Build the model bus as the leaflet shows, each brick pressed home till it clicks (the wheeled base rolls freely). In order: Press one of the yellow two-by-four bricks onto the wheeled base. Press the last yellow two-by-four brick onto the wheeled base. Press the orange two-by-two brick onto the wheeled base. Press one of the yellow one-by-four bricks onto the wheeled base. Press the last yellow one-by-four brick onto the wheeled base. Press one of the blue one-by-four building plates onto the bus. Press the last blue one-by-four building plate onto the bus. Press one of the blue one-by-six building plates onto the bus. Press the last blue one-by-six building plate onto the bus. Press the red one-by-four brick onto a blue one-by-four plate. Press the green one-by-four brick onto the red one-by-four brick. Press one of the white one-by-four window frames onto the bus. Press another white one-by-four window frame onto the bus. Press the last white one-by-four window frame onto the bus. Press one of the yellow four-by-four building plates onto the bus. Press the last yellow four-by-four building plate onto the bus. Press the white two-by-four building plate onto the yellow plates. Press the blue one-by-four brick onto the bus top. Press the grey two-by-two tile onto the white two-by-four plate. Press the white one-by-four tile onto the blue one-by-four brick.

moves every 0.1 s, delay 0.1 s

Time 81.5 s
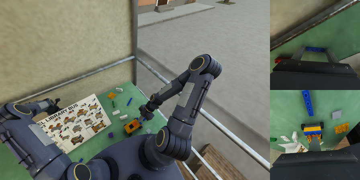C552 R507683316452582469555500416000e572566328 L349702331500600500600500503067e382589285

L500499499500500500490
L501499499500500500490
L501499499500500500490
hold
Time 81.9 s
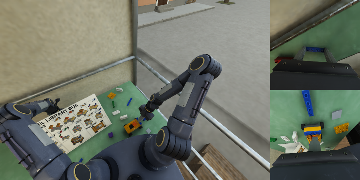C552 R507683316452582469555500416000e572566328 L349702331500600500600500503063e382589284

hold
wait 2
L500476500
L501452499
L506438499
